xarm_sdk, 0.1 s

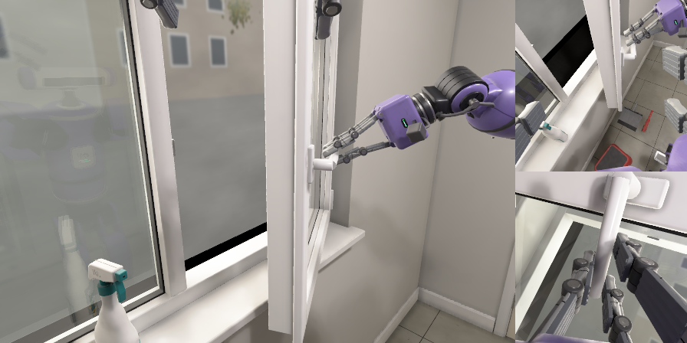R 467 -163 1370, 72 49 -49, 43 24 87, 16. L 367 173 1583, 48 -68 -55, -80 -60 5, 128. Camera 127 396 1527, 68 -67 -29, -71 -71 -2
right.set_servo_cartesian([467.0, -163.2, 1369.6, 119.7, -2.5, 123.2])
right.set_gripper_position(105)
left.set_servo_cartesian([367.0, 173.3, 1583.2, 175.2, -56.8, -48.9])
left.set_gripper_position(850)

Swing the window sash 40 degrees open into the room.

right.set_servo_cartesian([438.8, -182.4, 1369.6, 119.7, -2.5, 126.2])
right.set_gripper_position(2)
left.set_servo_cartesian([365.5, 173.0, 1583.3, 175.3, -56.7, -49.0])
